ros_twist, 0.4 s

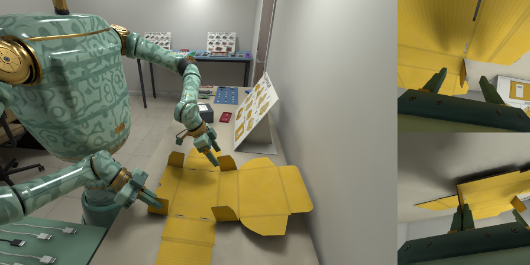R 377 -197 902, 77 8 -63, -11 99 0, 2. L 512 49 931, 51 11 -86, -12 99 5, 77. Base. Camera 611 -590 1416, -22 83 -51, 97 25 -1

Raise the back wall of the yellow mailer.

right_twist: {linear: {x: 0.038, y: 0.004, z: 0.016}, angular: {x: -0.06, y: 0.72, z: 0.00}}
right_gripper: {position: 0.000}
left_twist: {linear: {x: -0.097, y: -0.002, z: -0.060}, angular: {x: -0.11, y: 0.01, z: -0.03}}
left_gripper: {position: 0.105}
cmd_vel: {linear: {x: 0.000, y: 0.000}, angular: {z: 0.000}}
